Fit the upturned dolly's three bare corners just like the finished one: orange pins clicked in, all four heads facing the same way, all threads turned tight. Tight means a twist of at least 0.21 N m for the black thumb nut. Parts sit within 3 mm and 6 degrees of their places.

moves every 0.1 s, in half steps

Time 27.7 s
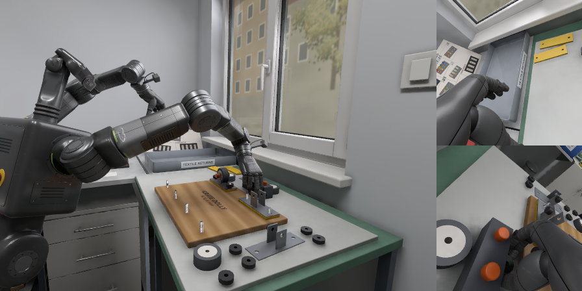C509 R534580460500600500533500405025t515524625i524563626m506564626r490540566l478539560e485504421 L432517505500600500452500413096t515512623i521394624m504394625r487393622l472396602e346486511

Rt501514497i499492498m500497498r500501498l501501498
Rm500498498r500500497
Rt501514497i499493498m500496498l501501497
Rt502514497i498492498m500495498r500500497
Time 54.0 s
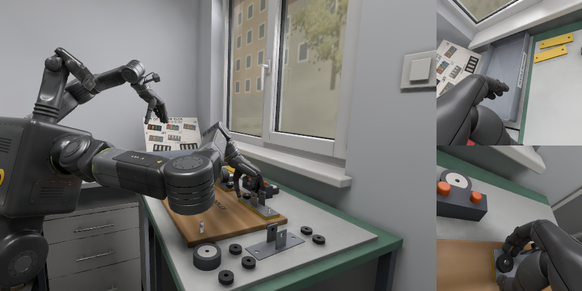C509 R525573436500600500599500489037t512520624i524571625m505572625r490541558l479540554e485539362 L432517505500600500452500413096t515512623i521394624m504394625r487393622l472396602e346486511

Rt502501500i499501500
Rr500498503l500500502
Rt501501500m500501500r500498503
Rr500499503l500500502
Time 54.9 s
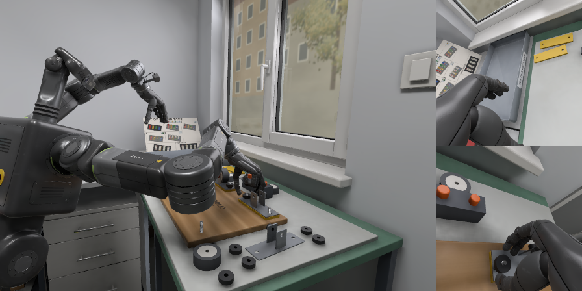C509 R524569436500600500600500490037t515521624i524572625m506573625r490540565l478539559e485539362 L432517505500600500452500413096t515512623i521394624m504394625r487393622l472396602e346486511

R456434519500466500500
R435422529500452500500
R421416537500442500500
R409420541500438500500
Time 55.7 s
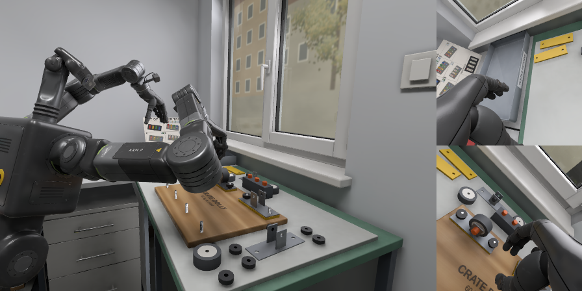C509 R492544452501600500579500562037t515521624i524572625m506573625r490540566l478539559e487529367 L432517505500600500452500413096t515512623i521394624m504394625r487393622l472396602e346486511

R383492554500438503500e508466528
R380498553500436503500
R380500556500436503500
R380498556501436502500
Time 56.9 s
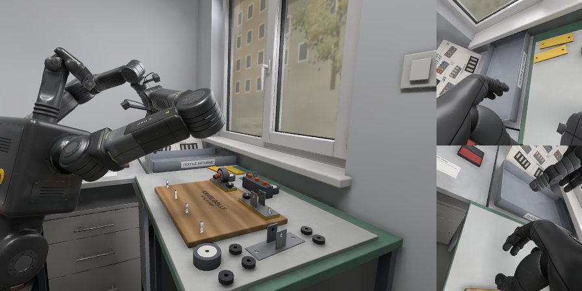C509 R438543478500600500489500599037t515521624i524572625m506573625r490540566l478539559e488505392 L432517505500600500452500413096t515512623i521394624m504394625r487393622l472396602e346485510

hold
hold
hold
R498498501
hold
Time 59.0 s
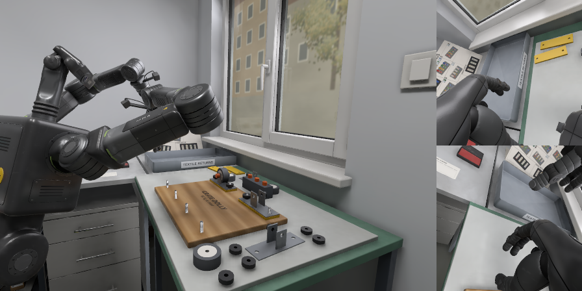C509 R438541478500600500489500599037t515521624i524572625m506573625r490540566l478539559e487503391 L432515505500600500451500413096t515512623i523394624m506394625r490460566l479461561e347485511

R496456495e475426474 L495456494e511490501
R496446495e473420475 L495446497502500499500l500500499e509480495
R496446498e475424480 L496448498e510480494
R497454500e480434486 L497456500e508480493
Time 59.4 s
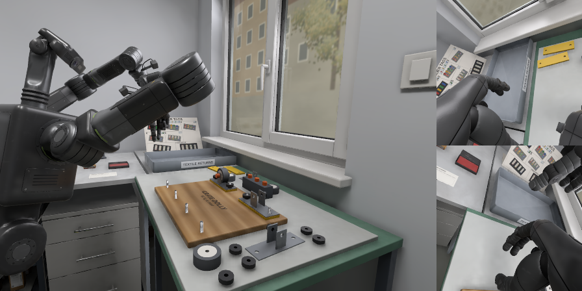C509 R437530478501600501489499599037t515521624i524572625m506573625r490540566l478539559e482487387 L431504504500600501451501413096t515512623i523394624m506394625r490459566l478461560e348482510

R498460501e484440487 L498462501e505478493
R497462500e485442489 L498462501e503474492
R497460500502500499500e485440489 L497458500e502472490
R497460500e485442489 L496460498e502472490
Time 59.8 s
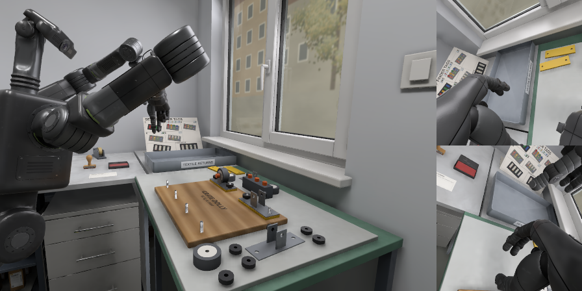C509 R438522478501600501489499599037t515521624i524572625m506573625r490540566l478539559e478474384 L431496504500600501451501413096t515512623i523394624m506394625r490459566l478461560e349476508

R497460500e485444492 L497462500e502472490
R497462500e486446493 L497464500e502474490
R498460501e486446493 L498460501e505474490
R498462501e488446495 L497460500e505474490
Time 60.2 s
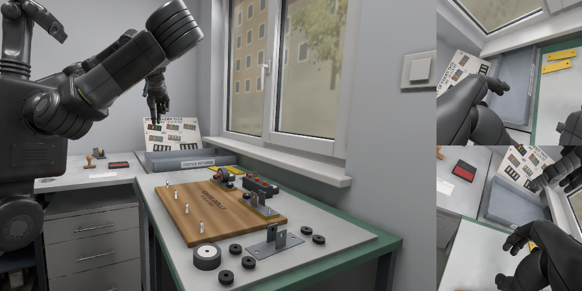C509 R438514478501600501489499599037t515521624i524572625m506573625r490540566l478539559e475462383 L431488504500600501451501413096t515512623i523394624m506394625r490459566l478461560e349471506

R497462500e488446495 L497462500e503474492
R497458500e488446495 L497460500e505472490
R497460500498500501500e489448496 L498460501e505474490
R498458501e489448496 L498460501e508476491
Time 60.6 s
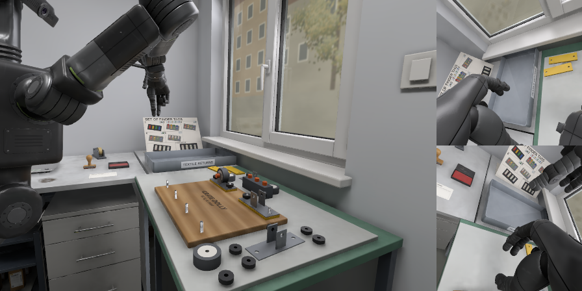C509 R438507478500600500489500599037t515521624i524572625m506573625r490540566l478539559e472451383 L431480504500600501451501413096t515512623i523394624m506394625r490459566l478461560e350465504

R498460501e489448496 L498462501e509480492
R498464501e490450498 L497464503498500501500e509482492
R497472500e492452499 L498472501e509488495
R497482500e493464501 L498484501e510500497
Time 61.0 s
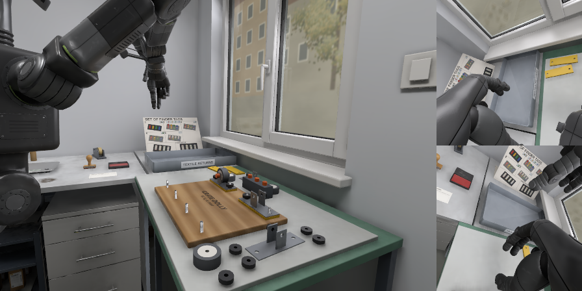C509 R438500478500600500489500599037t515521624i524572625m506573625r490540566l478539559e470440382 L432474505500600500451500413096t515512623i523394624m506394625r490459566l478461560e351461503

R497496500 Le510510499
hold
hold
hold
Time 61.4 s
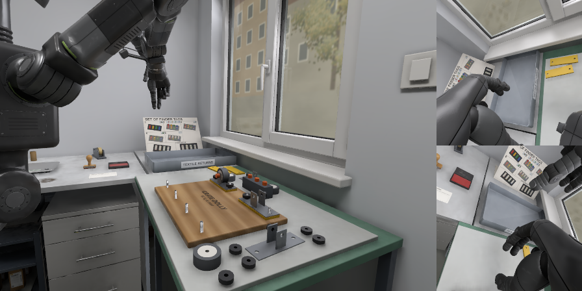C509 R438501479500600500489500599037t515521624i524572625m506573625r490540566l478539559e469438383 L432474505500600500451500413096t515512623i523394624m506394625r490459566l478461560e352463503

hold
L496496498 B500500499
B500499494
B500498485
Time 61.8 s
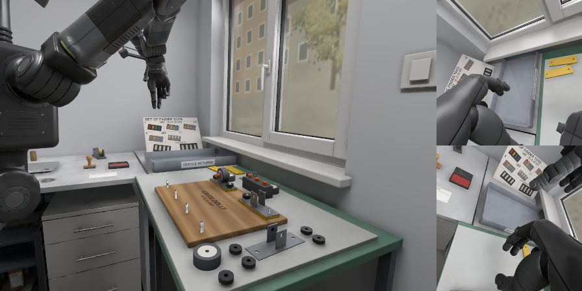C509 R439500478500600500490500600037t515521624i524572625m506573625r490540566l478539559e469438382 L433474504500600500450500413096t515512623i523394624m506394625r490459566l478461560e353463503

B500497476
B500496468
B500495461
B500494454
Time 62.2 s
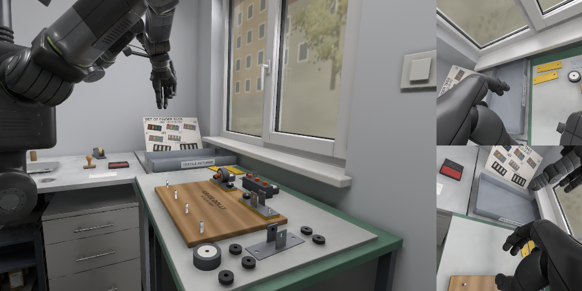C509 R447500467500600500500500600037t515521624i524572625m506573625r490540566l478539559e468438371 L444474495500600500442500419096t515512623i523394624m506394625r490459566l478461560e363463502

B500494447
B500493439
R497496500 B500492434
B500491429
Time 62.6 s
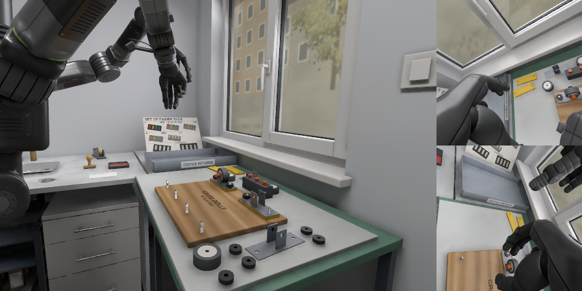C509 R459500448500600500518500598037t515521624i524572625m506573625r490540566l478539559e463438350 L461474475500600500428500431096t515512623i523394624m506394625r490459566l478461560e382463497

B500491425
B500491422
B500490418
B500490417
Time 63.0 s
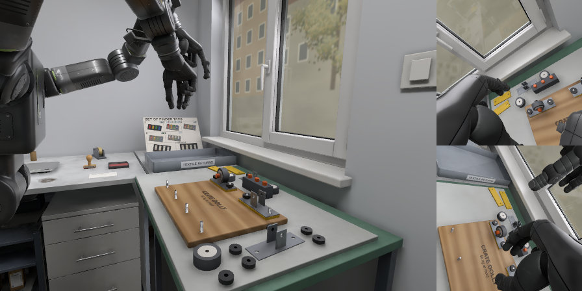C509 R470500419500600500541500591037t515521624i524572625m506573625r490540566l478539559e450438324 L478474445500600500414500449096t515512623i523394624m506394625r490459566l478461560e405463486

B500490416
B500490416
B500490416
B500490418
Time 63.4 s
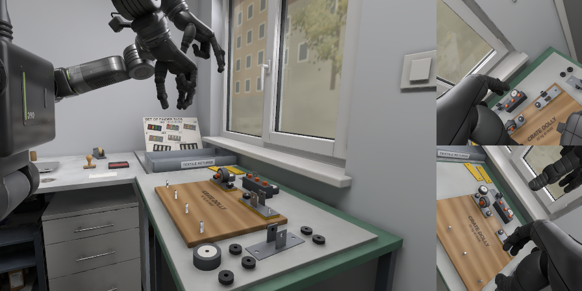C509 R473500387500600500562500578037t515521624i524572625m506573625r490540566l478539559e430438300 L487474411500600500404500472096t515512623i523394624m506394625r490459566l478461560e427463468

B500490421
B500491424
B500491427
B500492431
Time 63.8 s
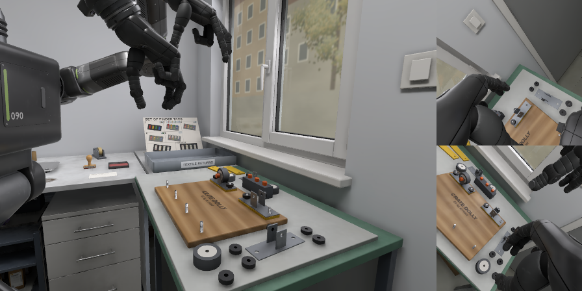C509 R469500359500600500578500562037t515521624i524572625m506573625r490540566l478539559e407438283 L488474378500600500400500495096t515512623i523394624m506394625r490459566l478461560e442463447

B500492437
B500493442
B500494449
B500495457
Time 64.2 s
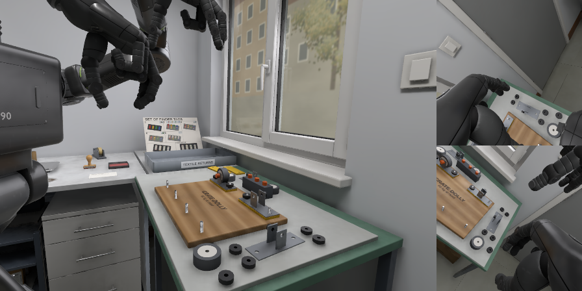C509 R462500339500600500587500549037t515521624i524572625m506573625r490540566l478539559e387438274 L484474355500600501401500511096t515512623i523394624m506394625r490459566l478461560e450463430

B500496464
B500497472
B500498481
B500498489
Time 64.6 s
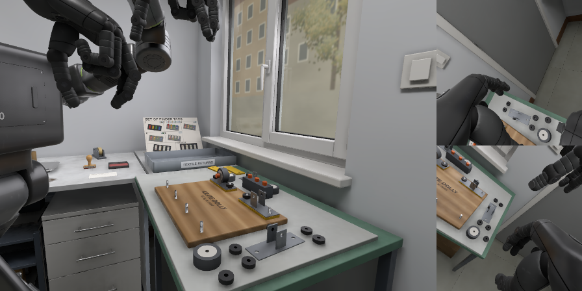C509 R458500331500600500591500542037t515521624i524572625m506573625r490540566l478539559e377438271 L481474345500600500402500518096t515512623i523394624m506394625r490459566l478461560e453463420

hold
hold
hold
hold
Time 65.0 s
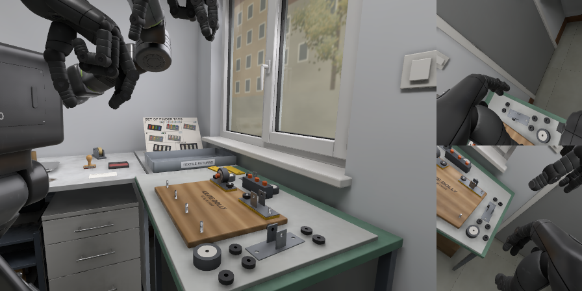C509 R457500330500600500591500542037t515521624i524572625m506573625r490540566l478539559e376438271 L481474345500600500402500519096t515512623i523394624m506394625r490459566l478461560e454463419

L497498503
hold
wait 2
L500506524500498500500t500499500i501501500m500501500e506498519
L501516547500496500500e512498551
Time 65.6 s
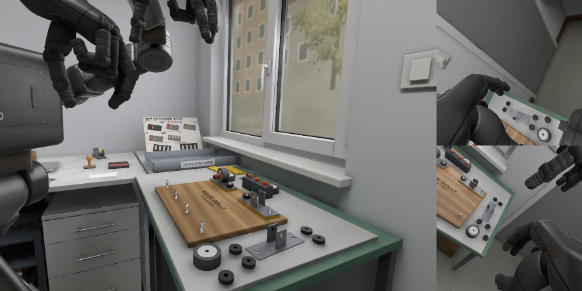C509 R457500330500600500591500542037t515521624i524572625m506573625r490540566l478539559e376438271 L481475347500600501402500518096t515512623i524395624m506394625r490459566l478461560e454463421

L504528575500492500500e514492583
L506538595500490500500e509484608
L507546610500488500500e498474623
L506548614498486501500e489478623
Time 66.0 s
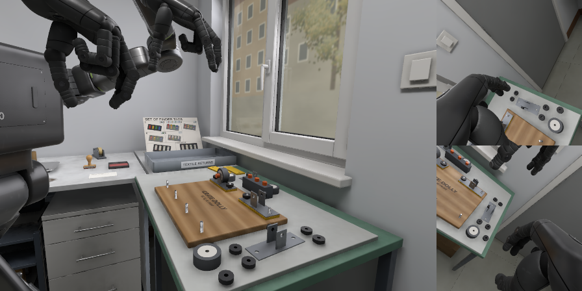C509 R457500330500600500591500542037t515521624i524572625m506573625r490540566l478539559e376438271 L483484367501600500401501510096t515511623i524395624m506395625r490459566l478461560e456460442

L504552618498486501500e488502618
L505552620501486502500
L507552618501486502500
L507550618500488500500
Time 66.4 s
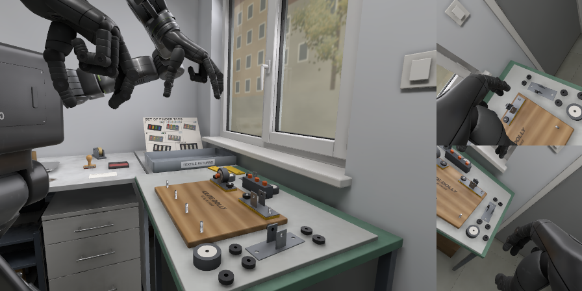C509 R457500330500600500591500542037t515521624i524572625m506573625r490540566l478539559e376438270 L484495391500600500400500500096t515511623i524395624m506395625r490459566l478461560e454464466

L507550618500488500500
L507550618501486502500e460536598
L507550618501486502500
L507548615500488500500
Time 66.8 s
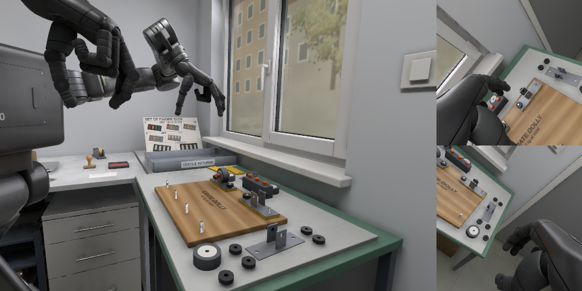C509 R457500331500600500591500542037t515521624i524572625m506573625r490540566l478539559e376438270 L486506415500600500400500491096t515511623i524395624m506395625r490459566l478461560e446472487

L507550615500488500500
L506552617500486500500
L506552617502486499500
L507552615502486499500
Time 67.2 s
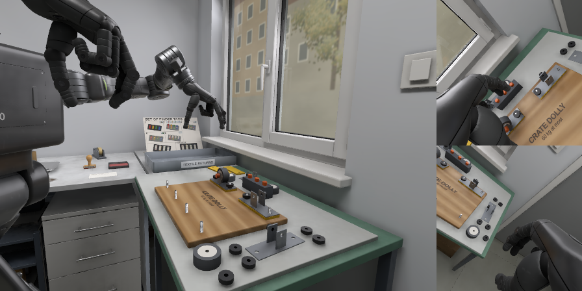C509 R457500331500600500591500542037t515521624i524572625m506573625r490540566l478539559e376438270 L488517440500600500402500482096t515511623i524395624m506395625r490459566l478461560e433481504

L508550617500486500500
L507550615500486500500
L507550615500486500500
L506550614501488502500
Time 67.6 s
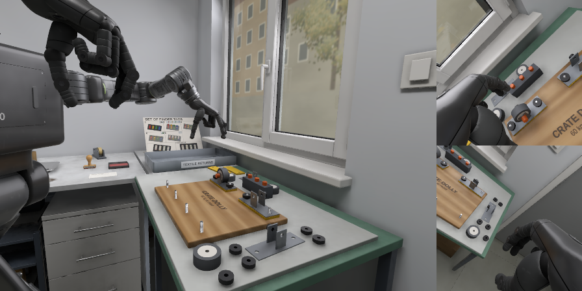C509 R457500331500600500591500542037t515521624i524572625m506573625r490540566l478539559e376438270 L490528464500600499404500472096t515511623i524395624m506395625r490459566l478461560e416487516

L507550615503488500500
L509550614502486499500
L508552617500486500500
L507550613500486500500
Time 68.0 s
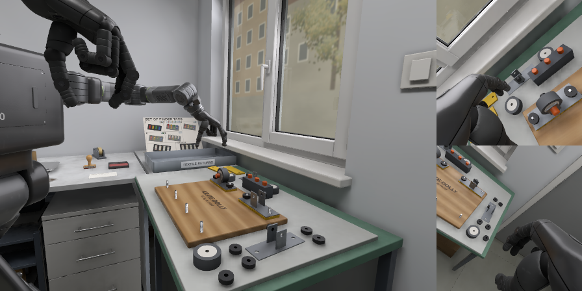C509 R457500331500600500591500542037t515521624i524572625m506573625r490540566l478539559e376438270 L492540488499600500407499463096t515511623i524395624m506395625r490459566l478461560e403489521

L509550614502486499500
L507550613502488499500
L507550615500488500500
L509550614499486498500
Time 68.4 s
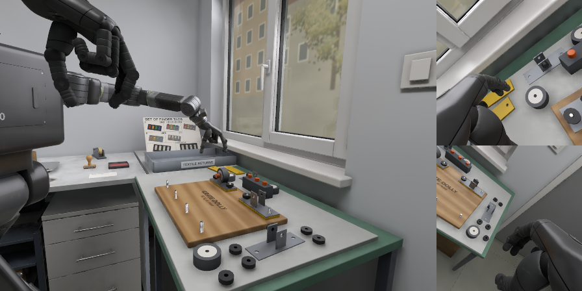C509 R457500331500600500591500542037t515521624i524572625m506573625r490540566l478539559e376438270 L494550513499600499411499455096t515511623i524395624m506395625r490459566l478461560e398489522

L509550614500486497500
L507550610502486499500
L506546605502488499500
L507542597502488499500
